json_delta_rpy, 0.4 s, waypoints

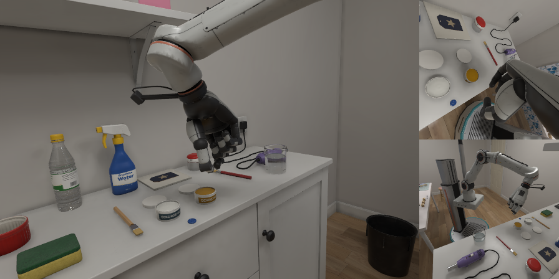R 610 -231 906, -19 20 -96, -23 -96 -16, 19, tips 24 39 155, 24 95 156, 9 62 105, -14 57 94, -30 55 85. Camera 555 318 1095, 11 -98 -19, -99 -10 -7

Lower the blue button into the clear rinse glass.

{"arm": {"position": {"x": 49.8, "y": 46.1, "z": -49.2}, "rotation": {"roll": -11.6, "pitch": -8.6, "yaw": -5.1}, "thumb": {"thumb_x": 0.0, "thumb_y": 0.1, "thumb_z": -0.7}, "index": {"index_x": -0.1, "index_y": 0.1, "index_z": 0.0}, "middle": {"middle_x": -0.3, "middle_y": 0.2, "middle_z": -0.5}, "ring": {"ring_x": -0.2, "ring_y": -0.2, "ring_z": -0.4}, "little": {"little_x": 0.1, "little_y": 0.0, "little_z": -0.7}}}
